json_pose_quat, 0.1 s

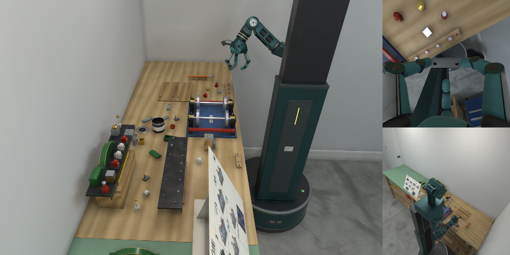R 113 291 151, 0 0 -100, 52 -85 0, 58, tips 0 -41 149, 35 20 148, -27 16 146. Base. Camera -1470 489 854, 81 3 -58, 4 -100 1
{"arm": {"position": [0.113, 0.291, 0.151], "rotation": [0.002, -0.963, -0.271, -0.002], "gripper": 0.058, "thumb": [0.000, -0.041, 0.149], "index": [0.035, 0.020, 0.148], "middle": [-0.027, 0.016, 0.146]}, "base": [0.000, 0.000, 0.000]}

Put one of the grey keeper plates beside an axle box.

{"arm": {"position": [0.113, 0.292, 0.151], "rotation": [0.002, -0.963, -0.270, -0.001], "gripper": 0.043, "thumb": [0.000, -0.035, 0.147], "index": [0.027, 0.015, 0.146], "middle": [-0.027, 0.015, 0.146]}, "base": [-0.007, 0.000, -0.001]}
